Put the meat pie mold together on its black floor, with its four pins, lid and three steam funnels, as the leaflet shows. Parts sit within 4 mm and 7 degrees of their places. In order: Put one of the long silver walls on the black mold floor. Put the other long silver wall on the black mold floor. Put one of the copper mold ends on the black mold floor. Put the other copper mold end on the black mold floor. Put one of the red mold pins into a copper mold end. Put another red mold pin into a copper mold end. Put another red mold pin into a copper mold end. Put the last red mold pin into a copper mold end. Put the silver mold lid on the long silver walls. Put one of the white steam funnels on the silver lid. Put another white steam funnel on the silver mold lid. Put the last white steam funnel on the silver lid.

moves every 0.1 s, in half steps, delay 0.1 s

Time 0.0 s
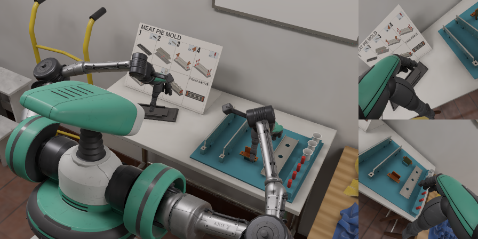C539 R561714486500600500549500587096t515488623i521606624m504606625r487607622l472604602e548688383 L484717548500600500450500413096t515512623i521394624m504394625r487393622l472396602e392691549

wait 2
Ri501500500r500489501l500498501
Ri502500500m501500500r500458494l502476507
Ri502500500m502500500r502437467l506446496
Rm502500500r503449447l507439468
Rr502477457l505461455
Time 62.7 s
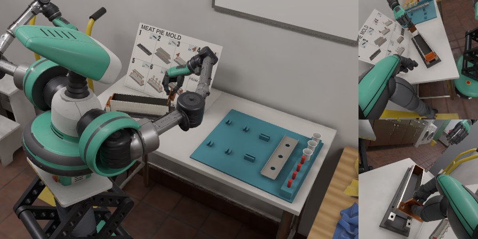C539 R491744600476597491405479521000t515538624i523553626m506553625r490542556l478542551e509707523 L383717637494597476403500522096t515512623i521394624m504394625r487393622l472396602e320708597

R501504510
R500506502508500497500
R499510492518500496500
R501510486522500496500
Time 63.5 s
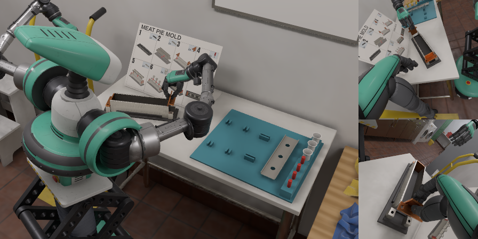C539 R491748599479598506404478518000t515538624i524553625m507553625r490543556l478542551e515710514 L383717637494597476403500522096t515512623i521394624m504394625r487393622l472396602e320708597

hold
R500500500
R500510498502500498500
R498520498502502496500
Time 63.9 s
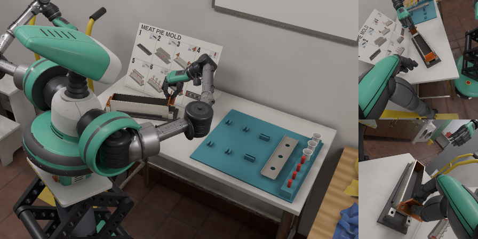C539 R491749600479598506404478518000t515538624i524553625m507553625r490543556l478542551e515710514 L383717637494597476403500522096t515512623i521394624m504394625r487393622l472396602e320708597

R498526498
R498526500500502496500
R494520501499500484500
R490512501498500472500
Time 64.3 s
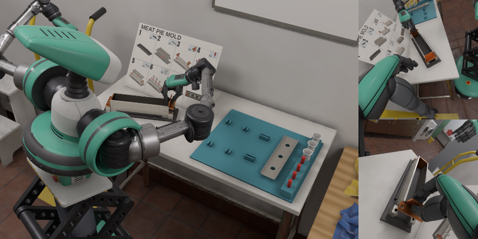C539 R491754600482598507404481519000t515538624i524553625m507553625r490543556l478542551e515712513 L383717637494597476403500522096t515512623i521394624m504394625r487393622l472396602e320708597

R486506501495500466500
R486506503495500468500e495466510
R492508503t502514495e497480506
R500508500500500500500
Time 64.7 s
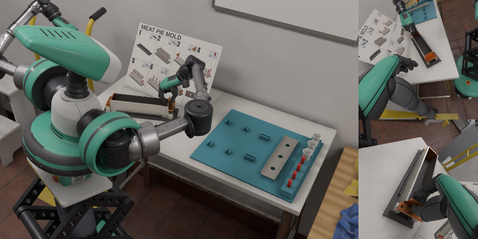C539 R489757600504600504402503519000t515538624i524553625m507553625r490543556l478542551e515707514 L383717637494597476403500522096t515512623i521394624m504394625r487393622l472396602e320708597

R504510498501500510500
R504508498501500510500
R502504500
hold
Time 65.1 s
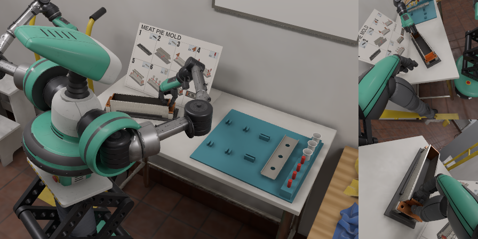C539 R489759600501600504402500519000t515538624i524553625m507553625r490543556l478542551e515709514 L383717637494597476403500522096t515512623i521394624m504394625r487393622l472396602e320708597

hold
R498498498
hold
hold
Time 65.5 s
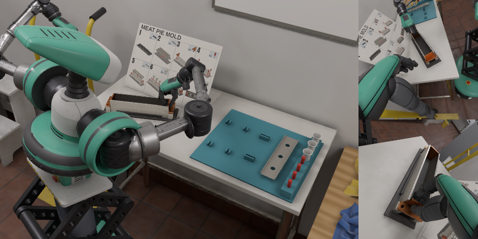C539 R489759600500600504402499519000t515538624i524553625m507553625r490543556l478542551e515709514 L383717637494597476403500522096t515512623i521394624m504394625r487393622l472396602e320708597

R500500500
hold
R500500500500498502500
R502502500t502511496i499495498m499495497
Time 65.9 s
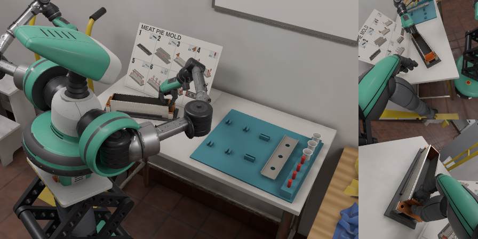C539 R489760600500600504402499519000t515538624i524553625m507553625r490543556l478542551e515709514 L383717637494597476403500522096t515512623i521394624m504394625r487393622l472396602e320708597

R500502500498498500500t501504499i500498499m500498499
Rt500499500i500501500m500501500
R500498498t500499500i500501500m500501500
Rt500498500i500502500m500502500
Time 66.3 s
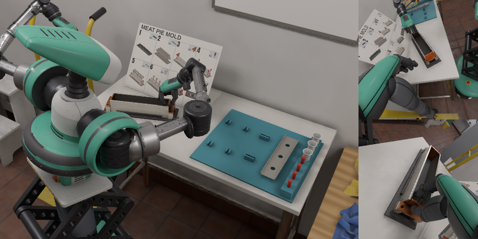C539 R489760600499600503402499518002t515537625i524554625m507554625r490543556l478542551e514709515 L383717637494597476403500522096t515512623i521394624m504394625r487393622l472396602e320708597

Rt500498500i500503500m500502500
Rt500495500i500507500m500506500r500499501l500499501
Ri500507500m500507500r500498504l500500503
Rr500499503l500499503
Rr500499507l501498506
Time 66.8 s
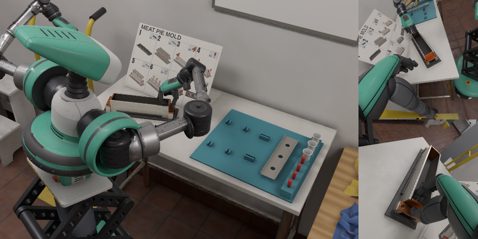C539 R489760600499600503402499518013t515532625i524560625m507560625r490542558l478541552e515709515 L383717637494597476403500522096t515512623i521394624m504394625r487393622l472396602e320708597

R500496500i499501500r500499505
R500474500r500499505l500500503
R502452500500502500500t500498500i500502500m499502500l500500502
R511442491500508500500t500495500i500505500m499505500r500500502
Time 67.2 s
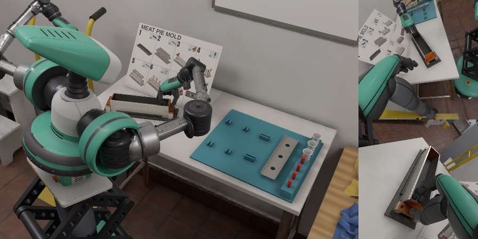C539 R489758600499600503402499518017t515531625i524563625m507563625r490540564l479539558e515709515 L383717637494597476403500522096t515512623i521394624m504394625r487393622l472396602e320708597

R524448482500514500500t500496500e517472470
R544468470500526500500e528478449
R559488461500534502500e534490433
R565498458500538502500
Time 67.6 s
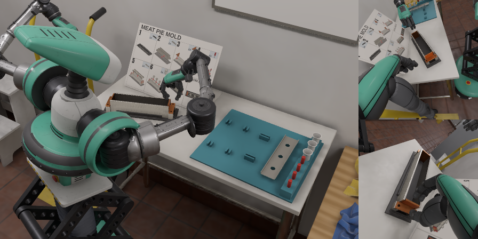C539 R495748596500600503404499529026t515527625i524567625m506567625r490540566l478539559e518703508 L383717637495597476403500522096t515512623i521394624m504394625r487393622l472396602e320708597

R565500458500538502500
R565498458500538500500
R565500458498538500500
R563500458498538500500e510492435
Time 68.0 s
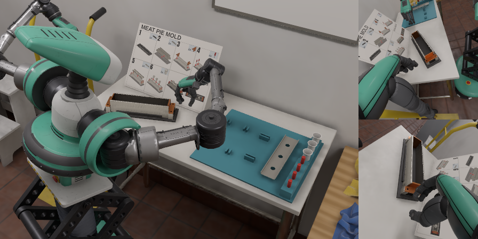C539 R509748587500600504417498555026t515527625i524568625m506568625r490540566l478539559e524703492 L383717637494597476403500522096t515512623i521394624m504394625r487393622l472396602e320708597

R565500458500536500500e509492437
R565498458500536502500e504492435
R562502456498538502500
R565498458500538500500
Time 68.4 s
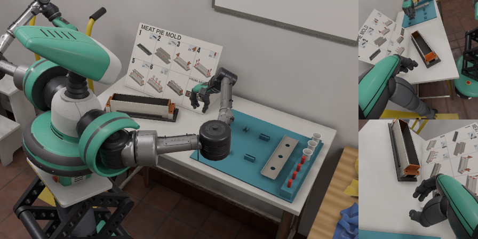C539 R523748578500600503435498576026t515527625i524568625m506568625r490540566l478539559e526702478 L383717637494597476403500522096t515512623i521394624m504394625r487393622l472396602e320708597

R565500458500538500500
R565500458500538500500
R563500458498538500500
R563500458498538500500e494494460
